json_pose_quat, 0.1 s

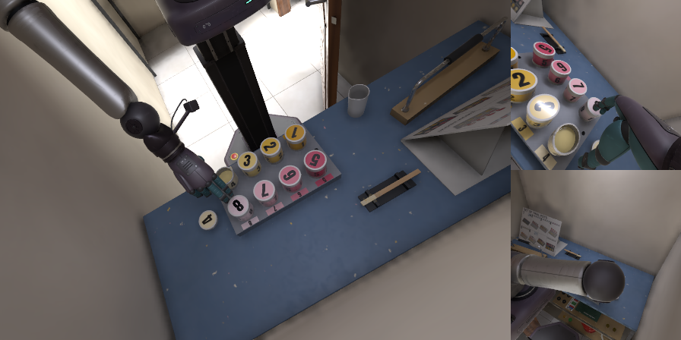R 404 -210 126, -1 0 -100, 96 29 -1, 88, tips 14 -5 124, 24 98 126, 6 98 125, -10 40 66, -21 39 59. Base. Camera 733 -88 697, -47 -2 -88, 43 87 -25
{"arm": {"position": [0.404, -0.210, 0.126], "rotation": [0.003, -0.597, -0.803, 0.002], "gripper": 0.088, "thumb": [0.014, -0.005, 0.124], "index": [0.024, 0.098, 0.126], "middle": [0.006, 0.098, 0.125], "ring": [-0.010, 0.040, 0.066], "little": [-0.021, 0.039, 0.059]}, "base": [0.000, 0.000, 0.000]}

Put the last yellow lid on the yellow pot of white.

{"arm": {"position": [0.425, -0.270, 0.109], "rotation": [0.000, -0.643, -0.766, 0.000], "thumb": [0.015, -0.005, 0.124], "middle": [0.006, 0.099, 0.125], "ring": [-0.010, 0.040, 0.065]}}
